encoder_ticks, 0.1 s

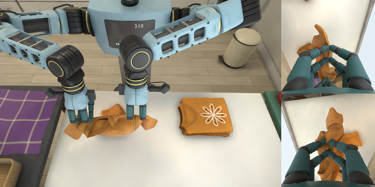R joints 120 43 -102 111 -80 85 66, 469 -139 209, 25 0 -97, -97 0 -25, 0, tips 19 -10 129, 19 6 127, -19 5 128, -19 -5 128. L joints 134 20 -112 98 -64 76 69, 469 37 242, 25 0 -97, 97 0 25, 0, tips 19 10 129, 19 -5 128, -19 -7 129, -19 8 129. Torso joints 594. Base. Camera 715 58 749, -54 -2 -84, -2 100 -1
3418,2542,887,3312,1141,3014,2800,0,19,-10,129,19,6,127,-19,5,128,-19,-5,128,3575,2280,770,3162,1324,2918,2831,0,19,10,129,19,-5,128,-19,-7,129,-19,8,129,594,0,0,2048

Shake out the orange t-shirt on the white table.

3478,2546,932,3317,1145,3048,2810,0,19,9,119,19,-18,113,-19,-19,112,-19,19,113,3640,2297,793,3177,1311,2939,2842,0,19,-7,120,19,19,112,-19,20,111,-19,-19,111,594,0,0,2048
